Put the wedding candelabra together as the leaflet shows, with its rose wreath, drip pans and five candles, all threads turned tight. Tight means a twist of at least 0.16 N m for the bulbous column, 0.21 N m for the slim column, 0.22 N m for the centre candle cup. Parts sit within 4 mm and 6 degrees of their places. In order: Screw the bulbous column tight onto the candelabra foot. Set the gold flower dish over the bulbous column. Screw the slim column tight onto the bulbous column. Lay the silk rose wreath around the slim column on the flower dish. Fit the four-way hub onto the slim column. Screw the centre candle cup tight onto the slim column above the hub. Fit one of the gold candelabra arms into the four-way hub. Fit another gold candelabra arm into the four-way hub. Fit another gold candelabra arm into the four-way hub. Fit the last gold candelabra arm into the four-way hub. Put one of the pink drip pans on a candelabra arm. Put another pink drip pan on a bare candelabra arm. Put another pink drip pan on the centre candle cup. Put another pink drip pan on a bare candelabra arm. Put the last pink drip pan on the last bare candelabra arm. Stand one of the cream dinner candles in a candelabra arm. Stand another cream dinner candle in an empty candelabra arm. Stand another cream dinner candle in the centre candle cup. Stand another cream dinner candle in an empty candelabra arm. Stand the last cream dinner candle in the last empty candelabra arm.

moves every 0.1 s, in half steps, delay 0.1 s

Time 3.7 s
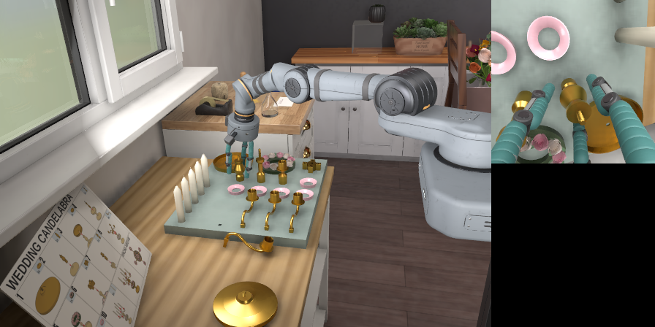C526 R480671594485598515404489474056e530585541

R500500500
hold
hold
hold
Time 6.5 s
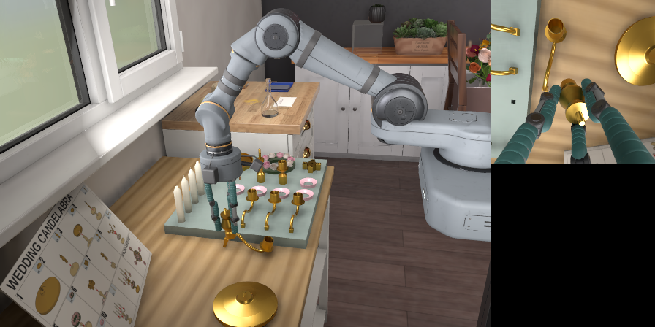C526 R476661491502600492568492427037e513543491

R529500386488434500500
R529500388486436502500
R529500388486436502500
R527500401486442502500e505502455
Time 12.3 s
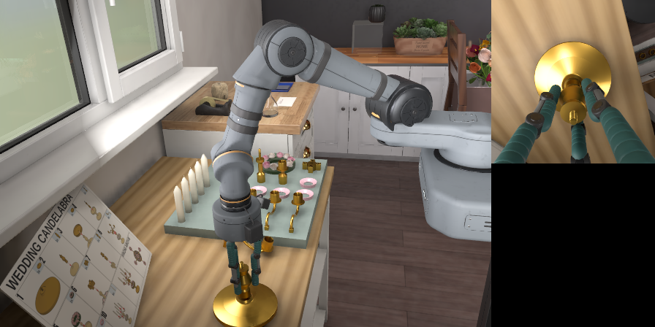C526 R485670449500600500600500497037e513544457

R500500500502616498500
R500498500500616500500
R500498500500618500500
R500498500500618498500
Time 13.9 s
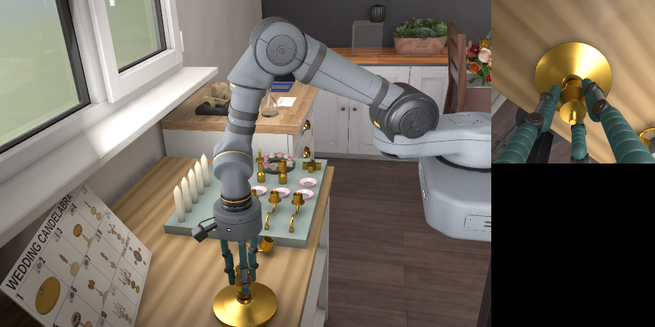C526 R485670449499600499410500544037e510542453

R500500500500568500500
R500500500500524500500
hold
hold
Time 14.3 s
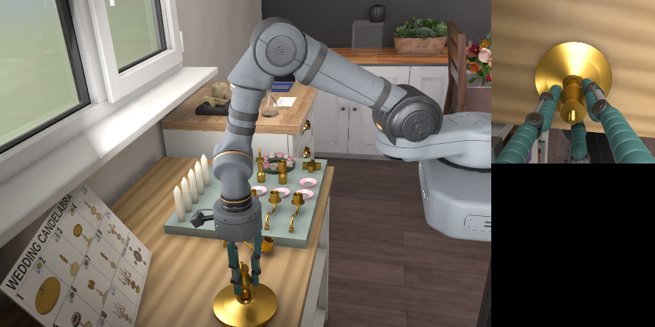C526 R485670449499600499444500583037e510542451

R500498500500492500510
R500498500500478500506
R500500500500440500500
R500500500500404500500
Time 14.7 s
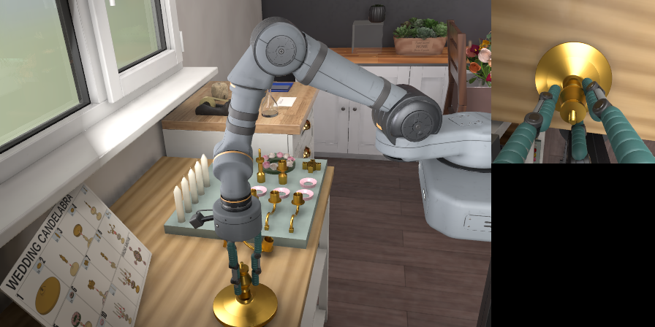C526 R485670449499600499438500579042e510542452

R500500502500390500500
R500500500498388500500
R500500500498386500500
R500500500500386500500
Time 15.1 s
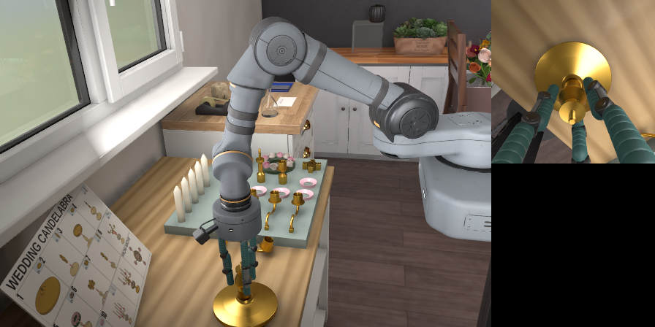C526 R485670449500600499401500512044e510542453

R500500500500386500500
R500500500498386500500
R500500500498388500500
R500500500498388500500
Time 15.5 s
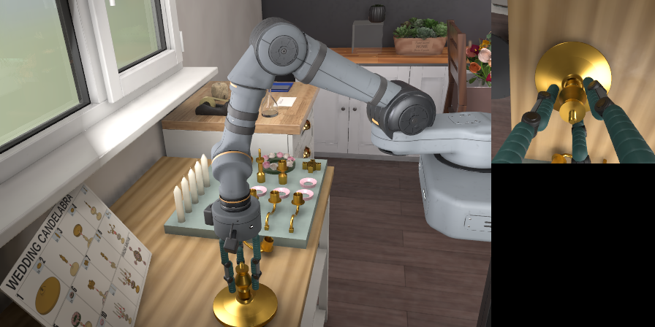C526 R485670449500600499427500432044e510543454

R500500500498386500500
R500500500498386500500
R500500500500388500500
R500500500500386500500
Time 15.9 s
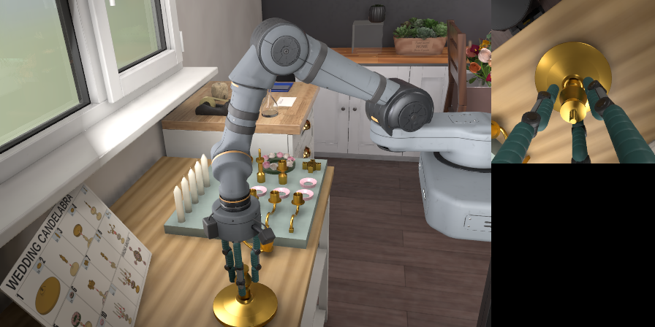C526 R485670449500600499504499400044e511543455

R500500500498386500500
R500500502498386500500
R500500502500386500500
R500500500500386500500
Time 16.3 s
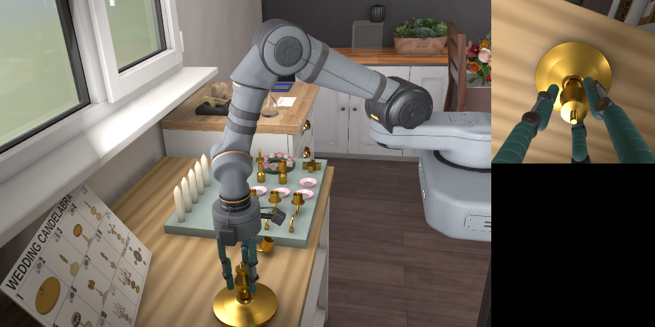C526 R485670449500600500578499438044e511544456

R500500498498388500500
R500500500498388500500
R500500500500386500500
R500500500500386502500
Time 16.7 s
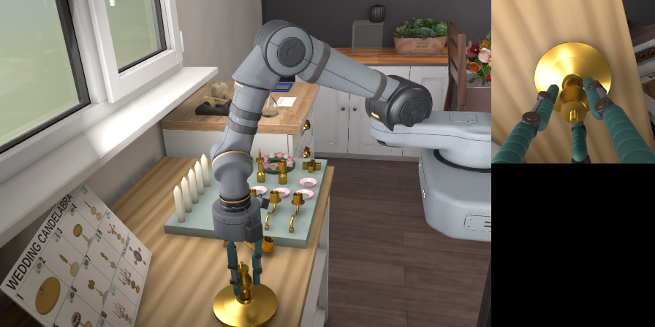C526 R485670449500600500598500519044e512544457

R500500500498386500500
R500500502498394500500
R498500500500434500500
hold
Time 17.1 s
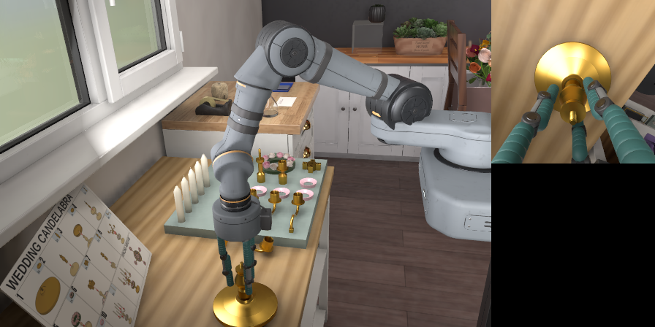C526 R485670449500600500551501586044e513545458

R500500498500498500500
hold
hold
R500500500500508500489
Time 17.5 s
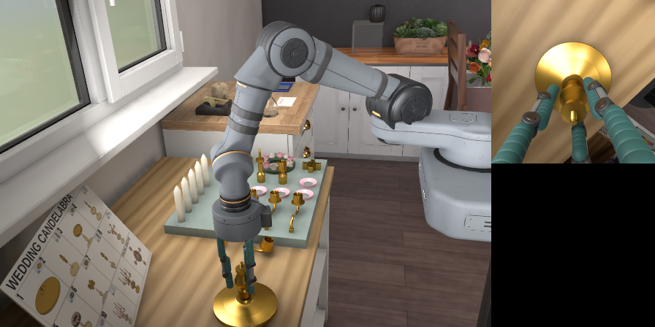C526 R485670449500600500542500591044e513545458

R500500500500522500500
R500500500500558500500
R498500502500596500500
R498500502502612500500
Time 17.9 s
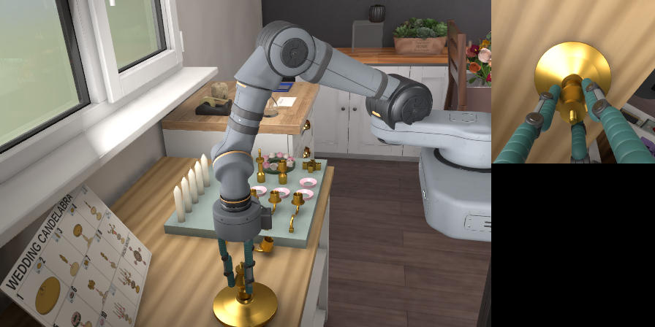C526 R485670449500600500561500580038e513545458

R498500502502614500500
R500500502500614500500
R500500502500614500500
R500500502500612498500
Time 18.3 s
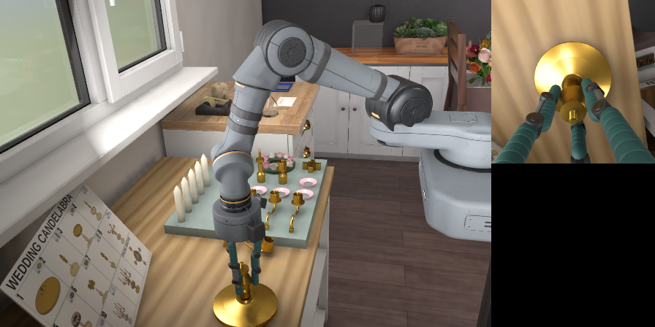C526 R485670449500600500600500506037e512544457

R500500502500612498500
R500500502500614500500
R500500502502614500500
R500500502502614498500
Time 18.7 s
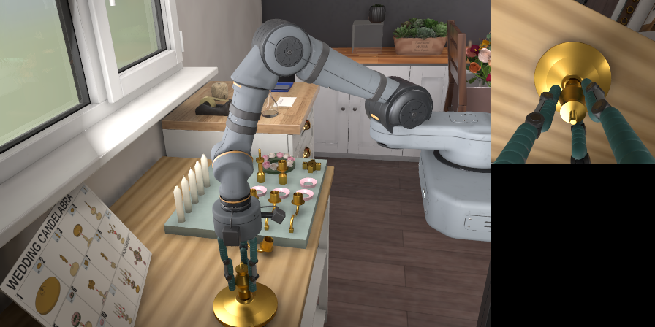C526 R485670449500600499570500429037e511544456

R500500502500614498500
R500500502500614500500
R500500502500614500500
R500500500500614498500
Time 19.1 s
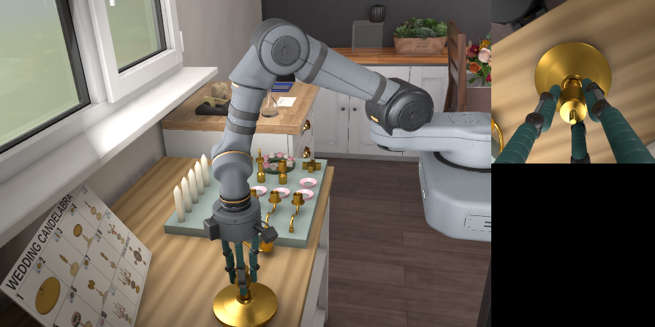C526 R485670449500600499491499400037e511543455

R500500500500612498500
R500500500502612498500
R500500500502614498500
R500500500500614500500
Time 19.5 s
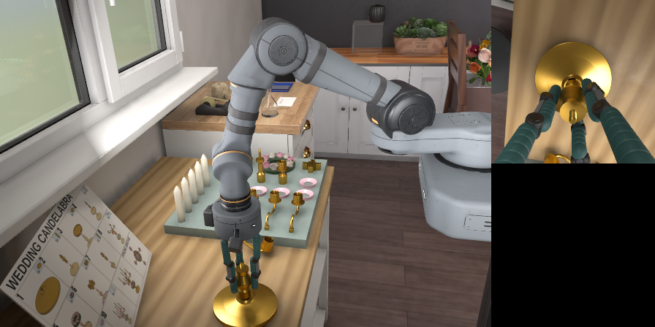C526 R485670449500600499419499442037e510543454

R500500500500614500500
R500500500502614500500
R500500500502614498500
R500500500500612498500
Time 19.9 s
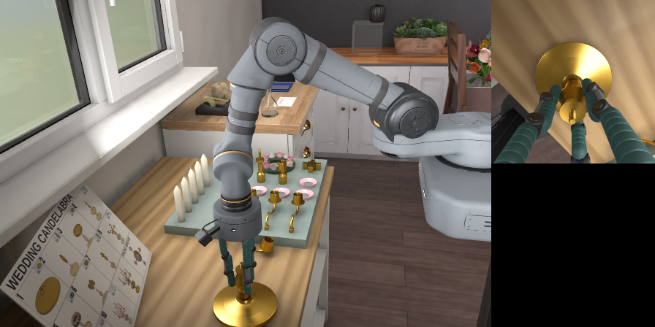C526 R485670449499600499403499525037e510542453

R500500500500604500500
R500500500502566500500
hold
hold
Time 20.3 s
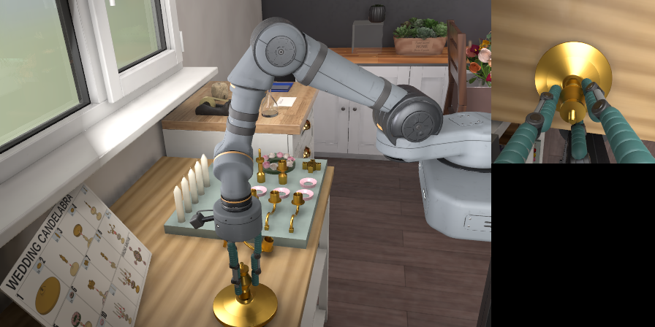C526 R485670449499600499443500582037e510542451

R500500500500500500500
hold
hold
R500500500500492500510
R500500500500478500506
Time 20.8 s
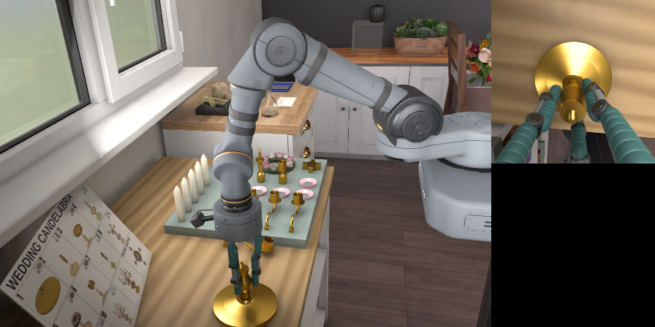C526 R485670449499600499444500583037e510542451

R500500500500442500500
R500500500500406500500
R500500500500388500500
R500500500498386500500
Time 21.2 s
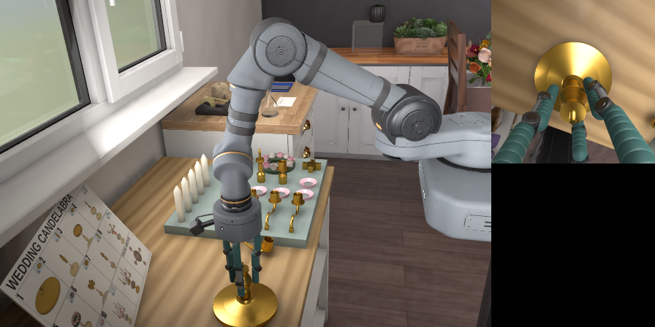C526 R485670449499600500415500552044e510542452

R500500500498386500500
R500500502498388500500
R500500500500388500500
R498500500500386500500
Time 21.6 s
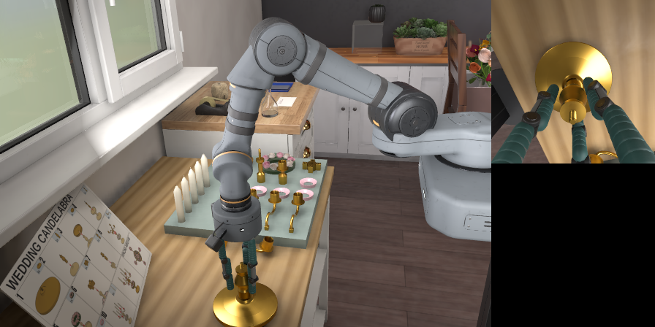C526 R485670449500600499405500469044e510543453

R500500500498386500500
R500500502498388500500
R500500500498386500500
R500500500498386500500
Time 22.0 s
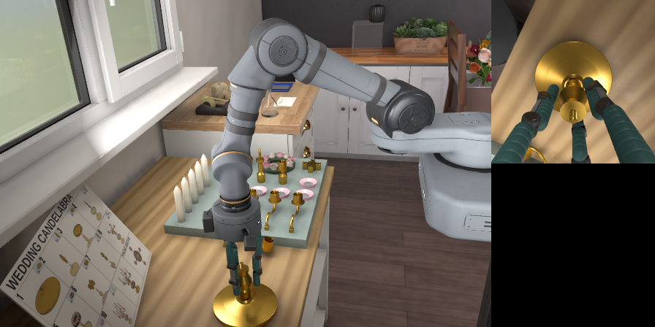C526 R485670449500600499462499408044e510543455

R500500500498388500500
R500500500500388500500
R500500500500386500500
R500500500498386500500
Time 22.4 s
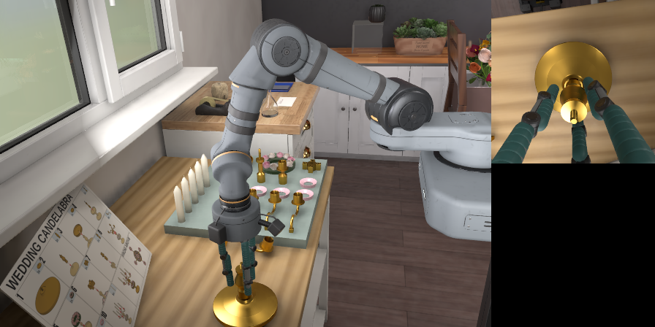C526 R485670449500600500545499411044e511544456

R500500500498386500500
R498500500500388500500
R500500500500386500500
R500500500498386500500
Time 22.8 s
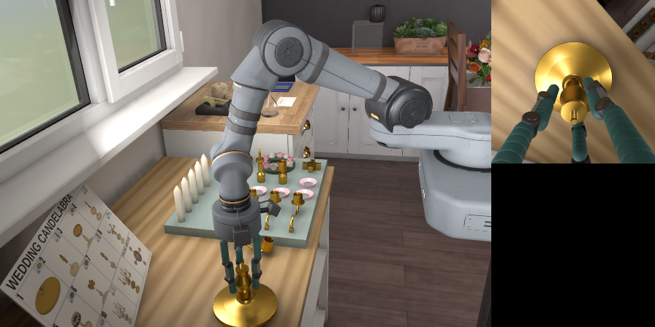C526 R485670449500600500597500476044e512544457

R500500502498388500500
R500500500500388502500
R500500498500386502500
R500500500500394500500
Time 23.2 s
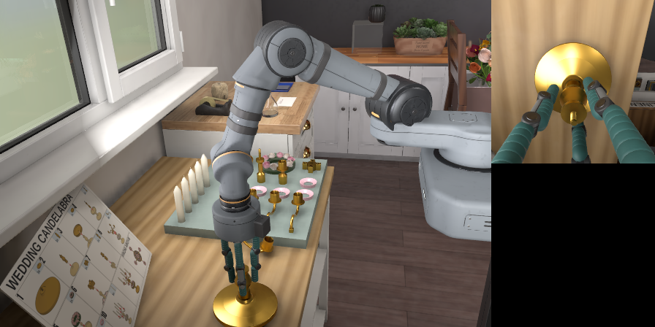C526 R485670449500600500581500558044e513545457

R500500502500434500500
hold
hold
hold
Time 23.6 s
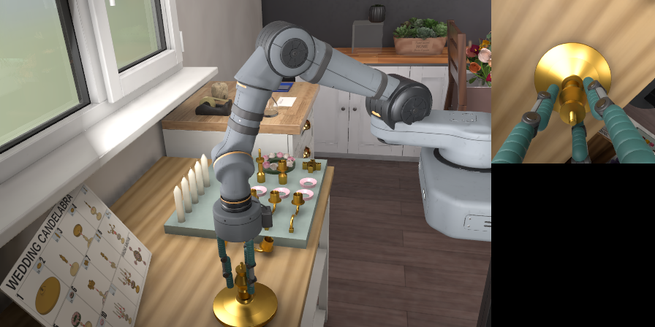C526 R485670450499600500542500591044e513545458

R500500500500508500489
R500500500500522500500
R500500500500558500500
R498500500500594498500
